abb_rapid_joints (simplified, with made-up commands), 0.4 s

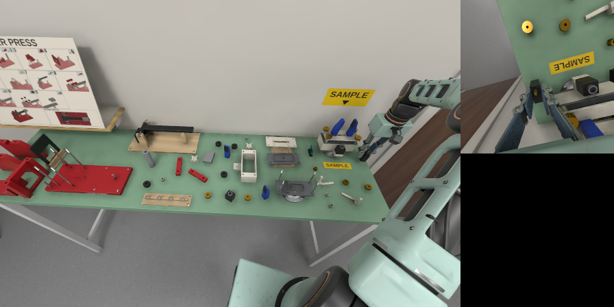R joints 32 56 21 67 -18 59 -23, 629 -217 51, 4 1 -100, -23 97 0, 19. Torso joints 372. Base. Camera -6 157 653, 61 18 -77, 29 -96 0
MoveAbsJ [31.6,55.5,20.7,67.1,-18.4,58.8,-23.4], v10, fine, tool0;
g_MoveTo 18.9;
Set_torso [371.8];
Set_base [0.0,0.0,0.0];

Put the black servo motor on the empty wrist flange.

MoveAbsJ [32.9,48.8,23.7,64.9,-17.4,68.0,-22.3], v300, fine, tool0;
g_MoveTo 9.3;
